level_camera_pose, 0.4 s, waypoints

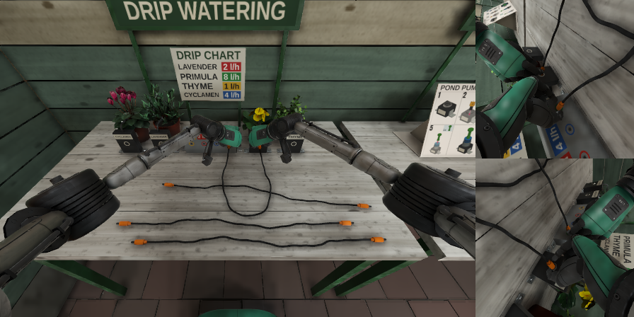R 94 468 567, 21 78 60, -98 19 9, 11, tips 15 29 124, 15 65 126, 7 44 67, -10 41 60, -22 40 54. L -38 467 572, -20 74 65, -98 -19 -8, 11, tips 15 -29 124, 15 -66 125, 7 -43 67, -10 -41 60, -22 -40 54. Base. Head 0 40. Camera 540, 0 69 72, 100 0 0
R524617392521578560402519509011t500500500i500500500m500500500r500500500l500500500 L491617393480574565402481492011t500500500i500500500m500500500r500500500l500500500 B500500500 E500500

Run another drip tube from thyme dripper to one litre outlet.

R547612361547573549418515555011t500499500m500500506r500499506l501499505 L473612361453571553417486446012m499500507r500502506l501502505
